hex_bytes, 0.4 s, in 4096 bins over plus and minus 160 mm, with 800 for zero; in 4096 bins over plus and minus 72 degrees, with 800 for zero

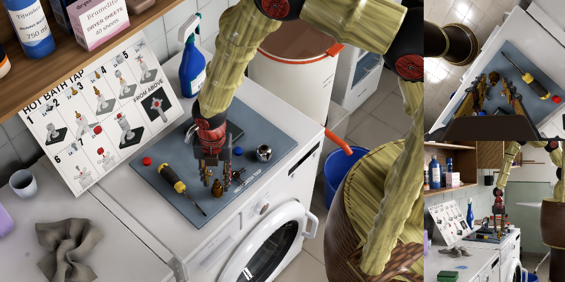R -45 1215 795, 1 100 -2, -100 1 9, 40. Camera 1296, -4 79 61, 100 5 0

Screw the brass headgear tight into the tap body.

80080590E800800800B27
